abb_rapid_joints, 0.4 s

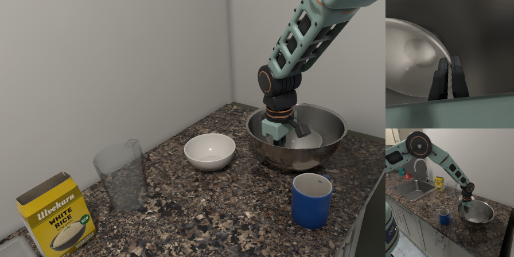R joints -6 59 4 79 -11 40 -23, 678 91 49, 4 -5 -100, -64 77 -7, 6. Torso joints 305. Camera 32 294 520, 88 3 -48, -3 -99 -12
MoveAbsJ [-6.5,59.5,4.4,79.1,-10.9,40.0,-22.8], vmax, fine, tool0;
g_MoveTo 6.0;
Set_torso [304.6];

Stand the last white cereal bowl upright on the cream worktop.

MoveAbsJ [-13.1,53.5,-2.3,84.6,-15.0,36.5,-16.5], vmax, fine, tool0;
g_MoveTo 0.0;
